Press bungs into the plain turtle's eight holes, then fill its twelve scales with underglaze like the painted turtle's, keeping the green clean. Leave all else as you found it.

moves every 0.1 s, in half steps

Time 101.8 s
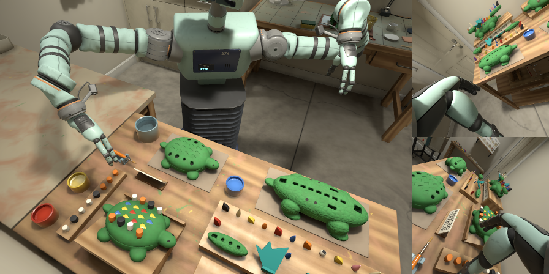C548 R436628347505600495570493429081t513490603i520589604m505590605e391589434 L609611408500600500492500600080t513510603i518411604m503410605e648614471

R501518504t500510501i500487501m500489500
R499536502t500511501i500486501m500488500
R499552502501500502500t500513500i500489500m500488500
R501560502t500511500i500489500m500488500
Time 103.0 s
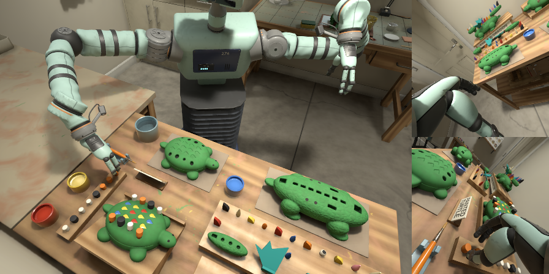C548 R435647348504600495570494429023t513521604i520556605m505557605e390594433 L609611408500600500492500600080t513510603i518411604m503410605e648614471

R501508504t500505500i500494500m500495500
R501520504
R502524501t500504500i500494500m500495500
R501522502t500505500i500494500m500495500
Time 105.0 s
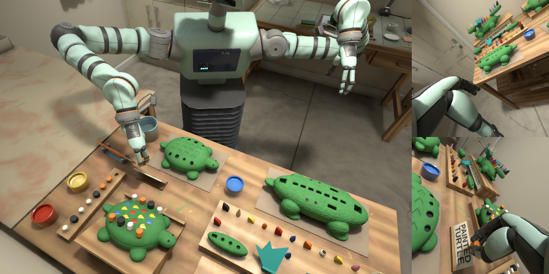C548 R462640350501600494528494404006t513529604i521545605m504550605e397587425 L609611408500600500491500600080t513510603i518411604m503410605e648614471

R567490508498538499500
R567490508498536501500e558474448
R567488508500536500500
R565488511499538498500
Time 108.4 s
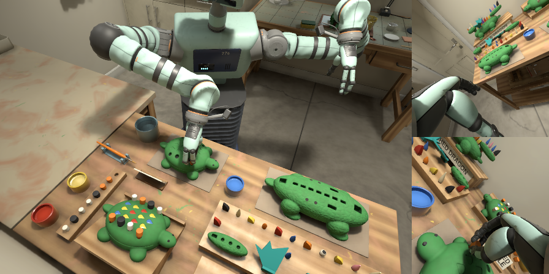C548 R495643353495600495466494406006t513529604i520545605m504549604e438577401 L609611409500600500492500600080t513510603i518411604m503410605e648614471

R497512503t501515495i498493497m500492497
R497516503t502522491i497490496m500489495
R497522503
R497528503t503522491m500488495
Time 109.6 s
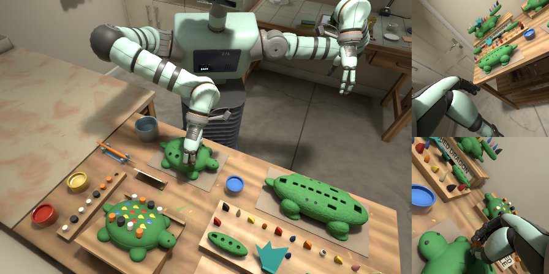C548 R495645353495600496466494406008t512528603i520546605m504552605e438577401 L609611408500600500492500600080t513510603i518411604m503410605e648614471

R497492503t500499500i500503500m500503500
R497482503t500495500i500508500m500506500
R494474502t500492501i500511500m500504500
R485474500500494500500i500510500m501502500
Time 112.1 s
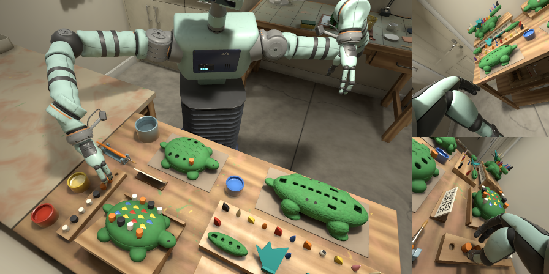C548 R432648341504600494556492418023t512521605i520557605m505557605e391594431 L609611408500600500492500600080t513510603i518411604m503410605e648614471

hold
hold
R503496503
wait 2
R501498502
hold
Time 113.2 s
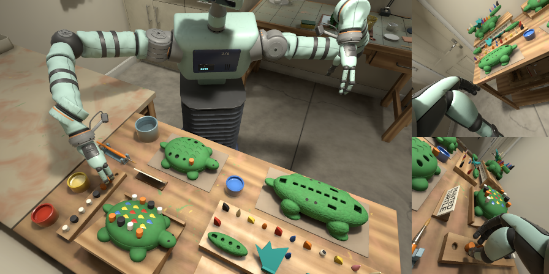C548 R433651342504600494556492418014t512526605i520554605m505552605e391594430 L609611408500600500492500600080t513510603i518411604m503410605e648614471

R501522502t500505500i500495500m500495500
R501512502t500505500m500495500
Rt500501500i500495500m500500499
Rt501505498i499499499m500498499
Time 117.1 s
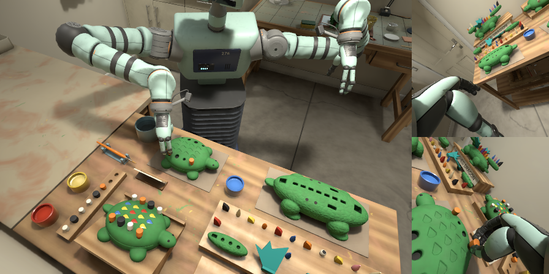C548 R476643362503600492499492400007t512530604i520551605m505549605e407583416 L609611409500600500491500600080t513510603i518411604m503410605e648614471

R498512501
hold
hold
R499512502t502514495i499492497m500493498
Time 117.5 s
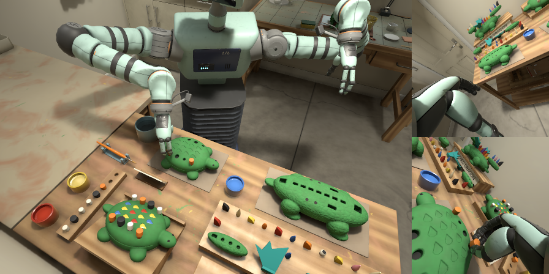C548 R476643362503600492499492400007t512531604i520551605m505549604e407583416 L609611409500600500492500600080t513510603i518411604m503410605e648614471

R497516503t503520492i498489496m500490496
R497522503t503521491i498488495
R499526502m500490495
R499524502t503521491i498489497
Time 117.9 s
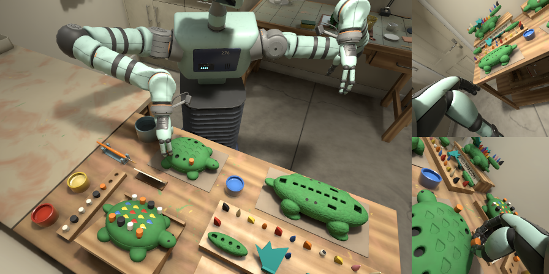C548 R476645363503600491499491400005t512532603i521551605m505549605e407584415 L609611409500600500492500600080t513510603i518411604m503410605e648614471

R499520502502500499500
hold
hold
R500508500t503515494i497491496m499491496
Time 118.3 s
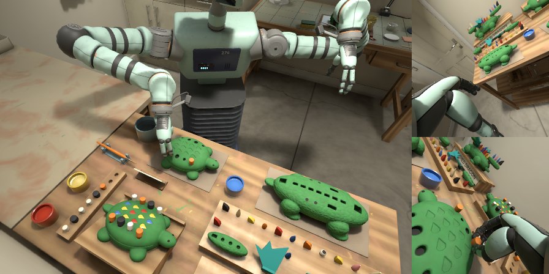C548 R476645363504600492499492400005t511534603i522552606m505550605e407585415 L609611409500600500492500600080t513510603i518411604m503410605e648614471

R500500500t501505498i499497499m500497499
R498496501t500499500i500501500m500501500
Rt500499500i500501500m501502500
R499496502t500499500i500502500m500502500
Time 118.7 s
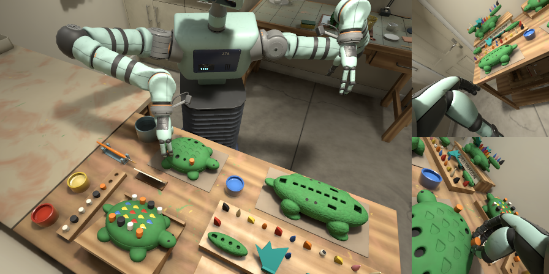C548 R476645362504600492499493400009t511531603i522553606m505552605e407584415 L609611408500600500491500600080t513510603i518411604m503410605e648614471

R499492502t500498500i500502500m500502500
R499484502t500494500i500505500m500506500
R496476501t501492501i499504500m500506500
R489472497500496500500i499502500m500504500
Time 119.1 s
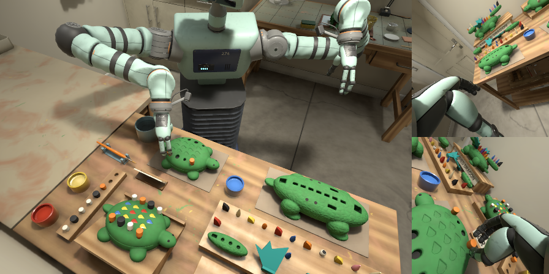C548 R476642362504600492500492400020t512525604i521558606m505557605e406583416 L609611408500600500491500600080t513510603i518411604m503410605e648614471

R478476489500490500500m500501500
R461486480498482501500
R446496471498476501500t500499500
R435498466501470502500
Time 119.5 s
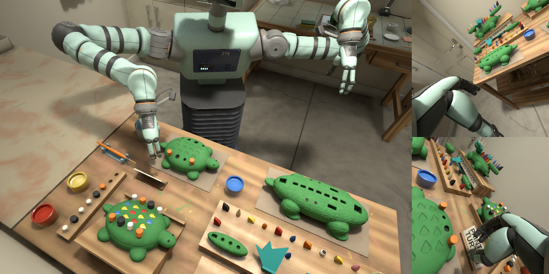C548 R467640357504600493515492401022t512523604i521558606m505558605e400585422 L609611408500600500492500600080t513510603i518411604m503410605e648614471

R427498462501466502500
R427498460498464501500
R427500460499464502500t501499500
R427502460499466502500
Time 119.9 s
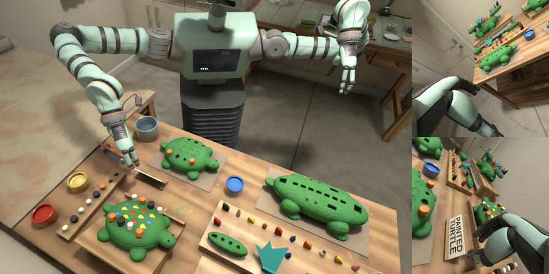C548 R450640348505600494541493409023t513522604i521558606m505558605e394589429 L609611408500600500492500600080t513510603i518411604m503410605e648614471

R426506458499464502500
R427512460499464502500
R430518464499466502500
R441518469499472502500e513520472
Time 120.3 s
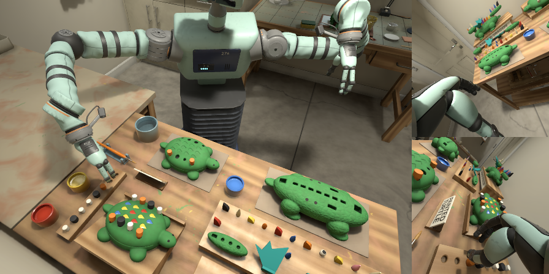C548 R434643339506600495563493423023t513522604i521558606m505558605e393593428 L609611408500600500492500600080t513510603i518411604m503410605e648614471

R456516477499478502500
R475516486499486502500
R491516496499494502500
R496508501498498501500
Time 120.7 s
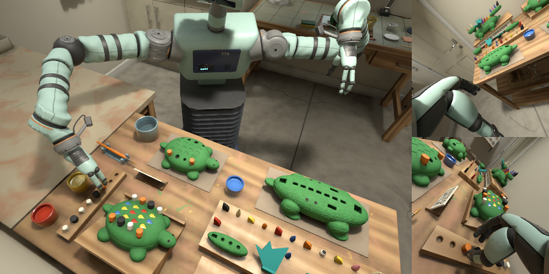C548 R429647336505600495570493429023t513522604i521558606m505558605e395596424 L609611408500600500492500600080t513510603i518411604m503410605e648614471

hold
hold
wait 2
R502498501
hold
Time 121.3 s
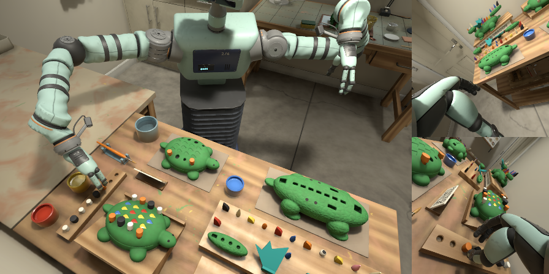C548 R429648335505600495570493429023t513522604i521558606m505558605e395597424 L609611408500600500492500600080t513510603i518411604m503410605e648614471

R501496504
R501496504
hold
hold
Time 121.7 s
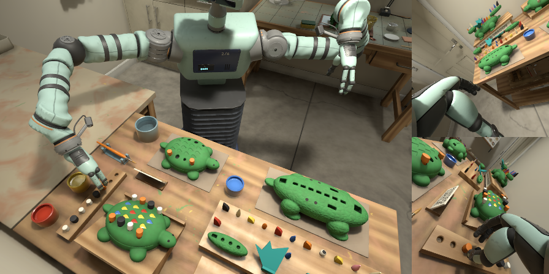C548 R430648336505600495570493429023t513522604i521558606m505558605e395597424 L609611408500600500492500600080t513510603i518411604m503410605e648614471

R501508502t500504500i499493499m500495500
R502518501
R502522501m500495500
R501522502t500503500i500496500m500495500
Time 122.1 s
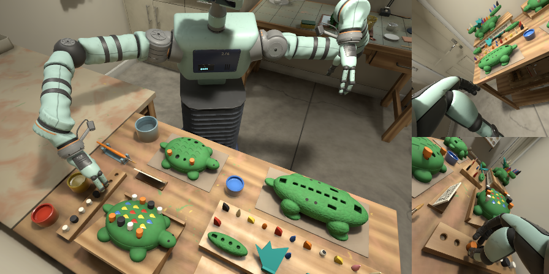C548 R430652335505600495570493429014t513525604i520551605m505552605e395598424 L609611408500600500492500600080t513510603i518411604m503410605e648614471

R501512502t500503500i500497500m500495500
Ri500496500m500495500
Rt499498500i500496500m500497500
R499496502t500501500i500500499m500499500
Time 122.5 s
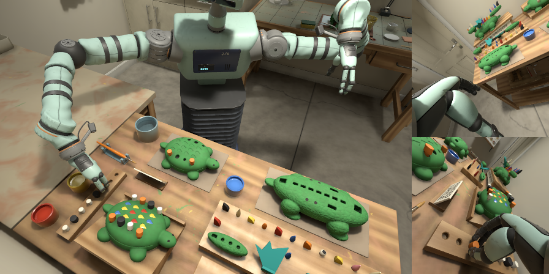C548 R430653335505600495570493429011t513525604i520548605m505548606e395599423 L609611408500600500491500600080t513510603i518411604m503410605e648614471

R499486502t500508498i499499499m500498498
R501472502t501514496i499498499m500496498
R506452507500502500500t501514496i499496499m500495497
R513438511500506500500i499494498m500493497
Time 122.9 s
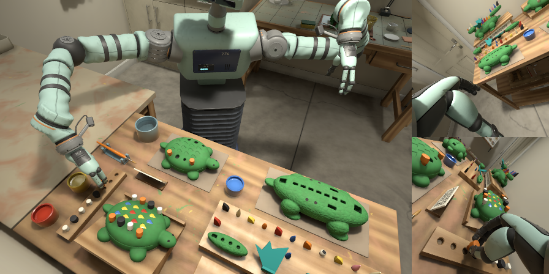C548 R431646336505600495569493428008t513529604i520549605m505549605e395597424 L609611408500600500492500600080t513510603i518411604m503410605e648614471

R531446522500512500500i499493498
R547462535500520500500
R564472544500530500500m499493497e496470522
R577478553500534500500e500468516
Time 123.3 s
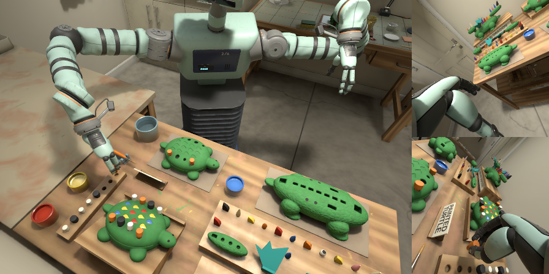C548 R443638344503600494554493416007t513528604i520548605m505549605e393591429 L609611408500600500491500600080t513510603i518411604m503410605e648614471

R580484557502536499500
R580490557502536499500
R580494555499536498500
R580496555499536498500
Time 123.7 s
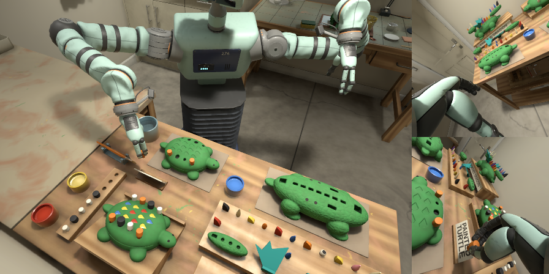C548 R461637356501600493530493405007t513528604i520548605m505548605e395586429 L609611408500600500491500600080t513510603i518411604m503410605e648614471

R580496555501536498500
R580496557501538498500
R580496557502538499500e567460444
R580496555500536500500
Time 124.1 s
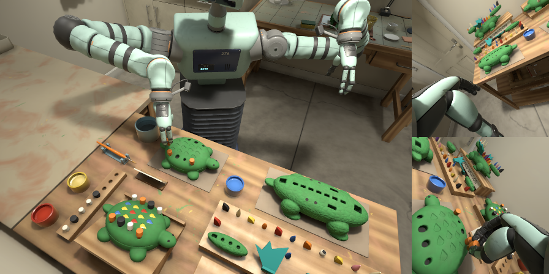C548 R478637368500600493502493400007t513528604i520548605m505548605e406579419 L609611408500600500491500600080t513510603i518411604m503410605e648614471

R572494550500532500500
R562492543502528499500
R542494532501522498500
R524496520499514498500
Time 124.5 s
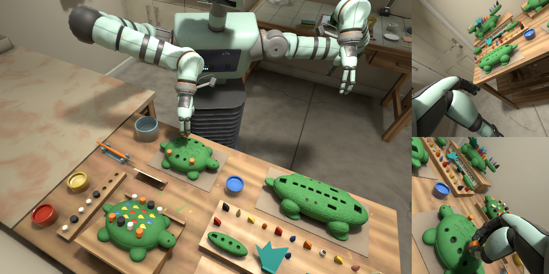C548 R491636376498600493483493402007t513528604i520548605m505548605e423570411 L609611408500600500491500600080t513510603i518411604m503410605e648614471

R509496510
hold
hold
hold
hold
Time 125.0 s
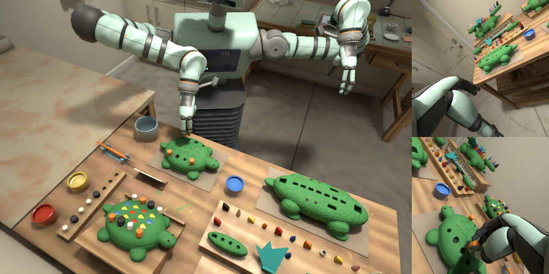C548 R491636377499600493482493402007t513528604i520548605m505548605e425569411 L609611408500600500492500600080t513510603i518411604m503410605e648614471

hold
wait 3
R498506501504500501500
R498512499507500502500
R498512499504500501500
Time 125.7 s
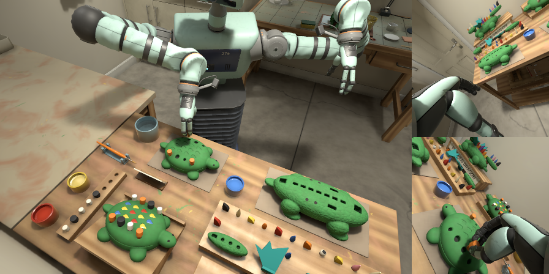C548 R491637377498600496482495402007t513528604i520548605m505548605e426570410 L609611408500600500491500600080t513510603i518411604m503410605e648614471

R498510501
R499510502
R499510502
R499510502
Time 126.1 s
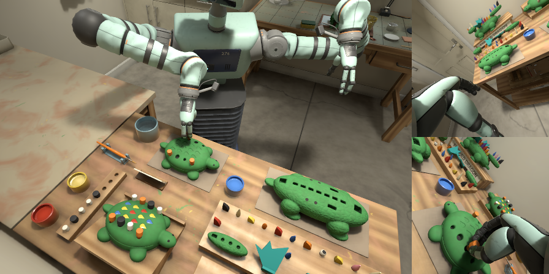C548 R491640376498600496482496402007t513528604i520548605m505548605e426571409 L609611408500600500492500600080t513510603i518411604m503410605e648614471

R499510502
R499510502
R498510501
R496508501
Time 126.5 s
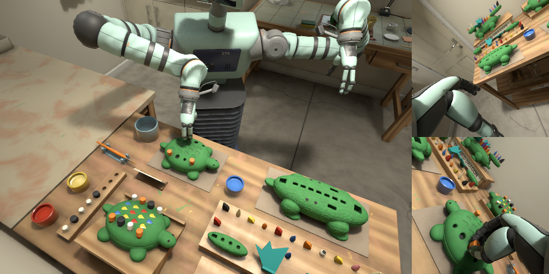C548 R492642376498600496482496402007t513528604i520548605m505548605e427572408 L609611409500600500491500600080t513510603i518411604m503410605e648614471

hold
hold
R499510502t501514495i499493497m500493497
R499516502t502521492i498490496m500490496
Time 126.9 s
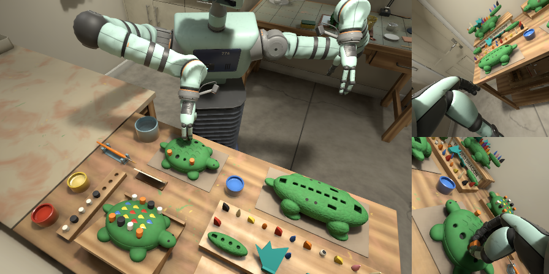C548 R492643377498600496482496402007t513528604i520547605m505548605e427572408 L609611409500600500492500600080t513510603i518411604m503410605e648614471

R497522503t502521491m500489495
R497524503i497490496m499489495
R497522503t502521491
hold
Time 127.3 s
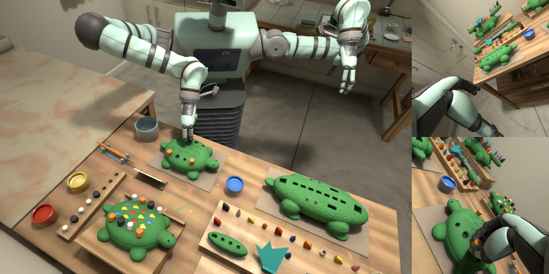C548 R492644377498600495483495402006t513530603i520547605m505548604e427573407 L609611409500600500491500600080t513510603i518411604m503410605e648614471

R494520502
hold
hold
R495506504t501516494i499493497m500492497
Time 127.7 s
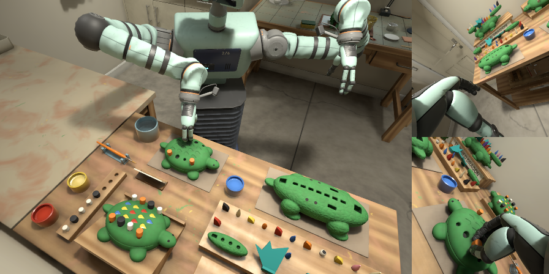C548 R492645377498600495483495402006t513529603i519547605m504548604e427574407 L609611409500600500492500600080t513510603i518411604m503410605e648614471

R494500502t500505498i500497499m500497499
R494498502t500499500i499500500m500500499
R497496503t500499500i499501500m500501500
R497496503t500499500i499502500m500502500
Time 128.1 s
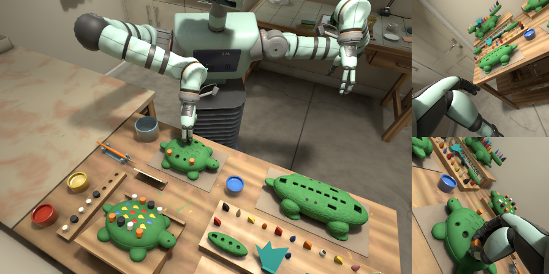C548 R492644377498600496483496402009t514527604i520549605m504549604e427573407 L609611408500600500491500600080t513510603i518411604m503410605e648614471

R497492503t500498500i500502500m500502500
R497484503t499495500i500506500m500506500
R496474501t499496500i500504499m500504500
R488474495500498500500t499495501i500507500m501506501
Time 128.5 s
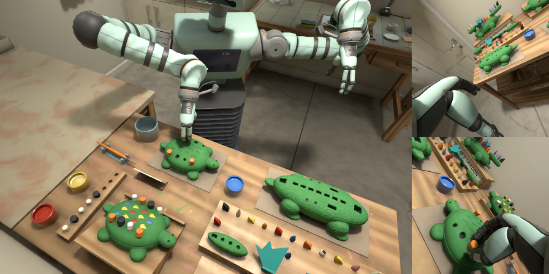C548 R491641377498600496482496402018t513523604i519554605m504554604e426572408 L609611408500600500492500600080t513510603i518411604m503410605e648614471

R475480486500492500500m501505501
R456490471500484500500i501503501
R436498456499478498500
R421502447499474498500
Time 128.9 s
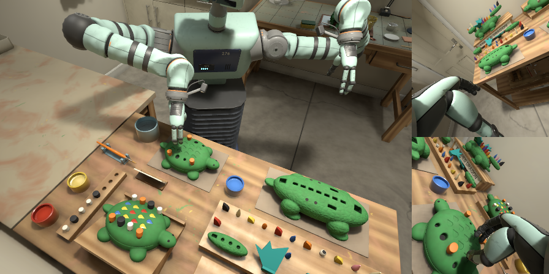C548 R482639370499600497494496400026t513520605i520559606m505558605e413577413 L609611408500600500492500600080t513510603i518411604m503410605e648614471

R413502441498472499500
R411500440498470499500
R412498439498470501500
R412498439498470501500
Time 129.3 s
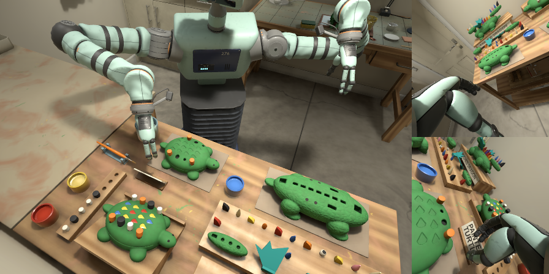C548 R463640356501600496516496401026t513520605i520558606m505558605e398585424 L609610408500600500492500600080t513510603i518411604m503410605e648614471

R412500439498468499500
R412500439498468499500
R412504439496470501500e498510499
R415510441496470501500e504516484
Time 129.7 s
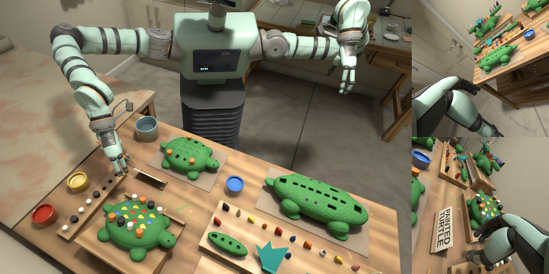C548 R443641342503600495538495408026t513520605i520558606m505558605e394589428 L609611408500600500492500600080t513510603i518411604m503410605e648614471

R420514443498470501500
R433520452498474501500
R449520465498482501500
R469518479498490501500
